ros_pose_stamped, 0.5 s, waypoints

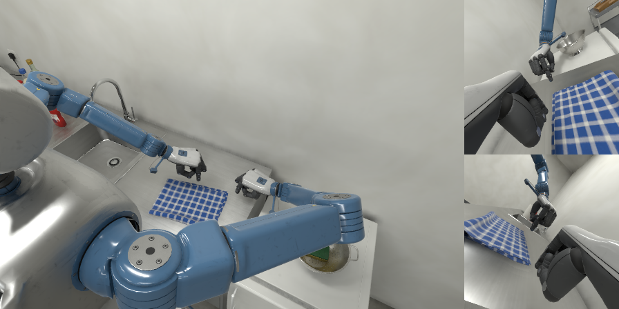R 691 -162 114, 5 53 -84, 7 84 54, 0, tips 30 62 114, 25 68 177, 9 62 106, -14 57 94, -31 55 85. L 639 38 156, 12 -23 -97, -48 84 -26, 0, tips 30 -63 114, 24 -69 177, 9 -62 105, -15 -58 94, -31 -55 85. Camera -10 -437 1149, 63 29 -72, 45 -89 3
right_pose: {position: {x: 0.6910, y: -0.1619, z: 0.1143}, orientation: {x: 0.042, y: 0.959, z: 0.279, w: 0.014}}
right_gripper: {position: 0.0000}
right_thumb: {thumb_x: 0.0300, thumb_y: 0.0624, thumb_z: 0.1140}
right_index: {index_x: 0.0249, index_y: 0.0682, index_z: 0.1769}
right_middle: {middle_x: 0.0089, middle_y: 0.0616, middle_z: 0.1056}
right_ring: {ring_x: -0.0140, ring_y: 0.0568, ring_z: 0.0941}
right_little: {little_x: -0.0314, little_y: 0.0549, little_z: 0.0852}
left_pose: {position: {x: 0.6391, y: 0.0381, z: 0.1559}, orientation: {x: -0.254, y: 0.958, z: -0.128, w: 0.029}}
left_gripper: {position: 0.0000}
left_thumb: {thumb_x: 0.0300, thumb_y: -0.0628, thumb_z: 0.1140}
left_index: {index_x: 0.0243, index_y: -0.0686, index_z: 0.1771}
left_middle: {middle_x: 0.0086, middle_y: -0.0617, middle_z: 0.1053}
left_ring: {ring_x: -0.0146, ring_y: -0.0575, ring_z: 0.0944}
left_little: {little_x: -0.0312, little_y: -0.0549, little_z: 0.0846}

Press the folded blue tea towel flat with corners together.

right_pose: {position: {x: 0.6373, y: -0.1572, z: 0.1166}, orientation: {x: 0.291, y: 0.940, z: 0.175, w: -0.038}}
right_thumb: {thumb_x: 0.0296, thumb_y: 0.0630, thumb_z: 0.1139}
right_index: {index_x: 0.0243, index_y: 0.0675, index_z: 0.1765}
right_middle: {middle_x: 0.0088, middle_y: 0.0613, middle_z: 0.1063}
right_ring: {ring_x: -0.0142, ring_y: 0.0565, ring_z: 0.0945}
right_little: {little_x: -0.0315, little_y: 0.0550, little_z: 0.0852}
left_pose: {position: {x: 0.6542, y: -0.0273, z: 0.1351}, orientation: {x: -0.090, y: 0.974, z: -0.209, w: 0.007}}
left_gripper: {position: 0.0005}
left_thumb: {thumb_x: 0.0306, thumb_y: -0.0626, thumb_z: 0.1143}
left_index: {index_x: 0.0239, index_y: -0.0689, index_z: 0.1772}
left_ring: {ring_x: -0.0146, ring_y: -0.0576, ring_z: 0.0943}
left_little: {little_x: -0.0310, little_y: -0.0549, little_z: 0.0845}
